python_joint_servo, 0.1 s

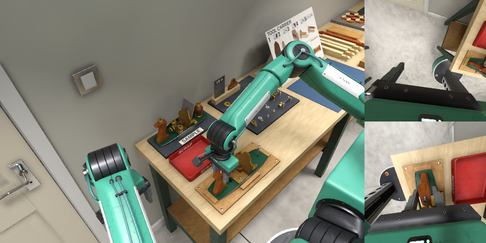R joints 116 -9 -103 89 -63 75 5, 438 194 100, 0 0 -100, 100 -7 0, 36. L joints 161 73 -138 98 110 -108 20, 463 528 259, 0 0 -100, 0 -100 0, 110. Torso joints 508. Base. Camera 90 627 894, 56 -46 -69, -69 -72 -9
right.servo_j([2.033, -0.159, -1.800, 1.550, -1.097, 1.307, 0.090])
right.gripper.move(0.036)
left.servo_j([2.816, 1.272, -2.417, 1.714, 1.922, -1.893, 0.355])
left.gripper.move(0.110)
torso.move(0.508)
base.move(0.000, 0.000, 0.000)

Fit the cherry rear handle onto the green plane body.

right.servo_j([2.032, -0.161, -1.801, 1.548, -1.096, 1.308, 0.089])
right.gripper.move(0.039)
